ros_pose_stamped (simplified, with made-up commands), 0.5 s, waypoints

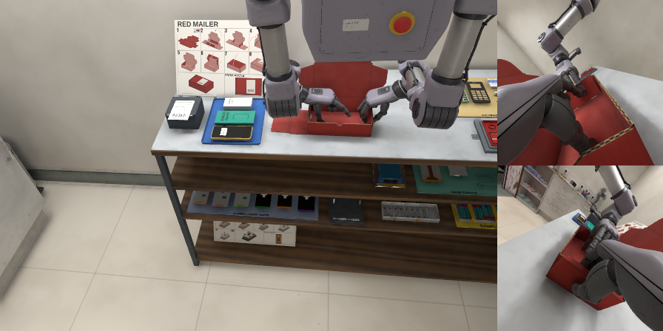R 299 -95 38, 5 19 -98, 5 98 19, 11, tips 14 34 124, 22 60 124, 5 60 123, -12 43 54, -28 40 51. L 309 25 40, -3 -49 -87, 3 87 -49, 57, tips 15 2 123, 25 -97 126, 5 -43 75, -11 -40 66, -27 -38 60. Base. Camera -861 133 987, 69 14 -71, 10 -99 -9
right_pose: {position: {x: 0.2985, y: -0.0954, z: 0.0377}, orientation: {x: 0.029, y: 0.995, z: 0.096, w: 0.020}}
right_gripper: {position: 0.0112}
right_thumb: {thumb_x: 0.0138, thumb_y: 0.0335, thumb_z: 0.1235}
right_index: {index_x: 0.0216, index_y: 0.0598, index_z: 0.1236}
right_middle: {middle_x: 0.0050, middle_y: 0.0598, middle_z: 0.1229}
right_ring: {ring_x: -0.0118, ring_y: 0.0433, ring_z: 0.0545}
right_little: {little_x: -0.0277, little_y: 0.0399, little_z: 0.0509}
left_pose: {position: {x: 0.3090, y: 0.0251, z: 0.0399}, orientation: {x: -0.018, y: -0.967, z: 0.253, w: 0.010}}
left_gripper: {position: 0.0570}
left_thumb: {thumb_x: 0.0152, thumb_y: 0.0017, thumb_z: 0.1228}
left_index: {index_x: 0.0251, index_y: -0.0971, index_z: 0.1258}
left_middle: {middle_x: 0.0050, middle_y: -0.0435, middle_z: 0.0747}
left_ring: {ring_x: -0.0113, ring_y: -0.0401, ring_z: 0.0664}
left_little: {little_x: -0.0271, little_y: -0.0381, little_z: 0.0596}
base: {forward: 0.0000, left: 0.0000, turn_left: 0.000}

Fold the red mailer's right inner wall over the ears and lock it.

right_pose: {position: {x: 0.2937, y: -0.0954, z: 0.0343}, orientation: {x: 0.032, y: 0.994, z: 0.100, w: 0.006}}
right_gripper: {position: 0.0000}
right_thumb: {thumb_x: 0.0198, thumb_y: 0.0710, thumb_z: 0.1043}
right_index: {index_x: 0.0206, index_y: 0.0445, index_z: 0.1176}
right_middle: {middle_x: 0.0050, middle_y: 0.0461, middle_z: 0.1169}
right_ring: {ring_x: -0.0118, ring_y: 0.0433, ring_z: 0.0558}
right_little: {little_x: -0.0275, little_y: 0.0402, little_z: 0.0515}
left_pose: {position: {x: 0.3068, y: 0.0242, z: 0.0330}, orientation: {x: -0.024, y: -0.963, z: 0.268, w: 0.007}}
left_gripper: {position: 0.0694}
left_thumb: {thumb_x: 0.0057, thumb_y: 0.0138, thumb_z: 0.1194}
left_index: {index_x: 0.0252, index_y: -0.0971, index_z: 0.1258}
left_middle: {middle_x: 0.0050, middle_y: -0.0428, middle_z: 0.0742}
left_ring: {ring_x: -0.0112, ring_y: -0.0398, ring_z: 0.0657}
left_little: {little_x: -0.0269, little_y: -0.0381, little_z: 0.0597}
base: {forward: 0.0000, left: 0.0001, turn_left: 0.000}
